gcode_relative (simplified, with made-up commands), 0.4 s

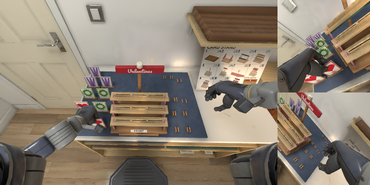R 340 -291 280, -1 0 -100, 96 29 -1, 32, tips 15 23 124, 21 70 126, 4 70 125, -12 71 122, -27 73 109. L 345 223 111, 9 0 -100, -100 1 -9, 0, tips 15 -38 125, 24 -52 126, 6 -53 126, -10 -40 65, -22 -39 59. Base. Head 0 54. Camera 104 0 683, 58 0 -81, 0 -100 0

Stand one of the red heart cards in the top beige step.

T1 G91 G1 X0.0 Y0.0 Z0.0 A0.0 B0.0 C0.0 S32.2
T2 G91 G1 X-0.1 Y0.0 Z12.0
T2 M100 (thumb) 0.5 -9.7 -4.7
T2 M100 (index) -1.8 6.5 -3.1
T2 M100 (middle) -0.8 5.8 -3.7
T2 M100 (ring) 0.1 0.1 -3.9
T2 M100 (little) 0.6 -1.0 -2.3
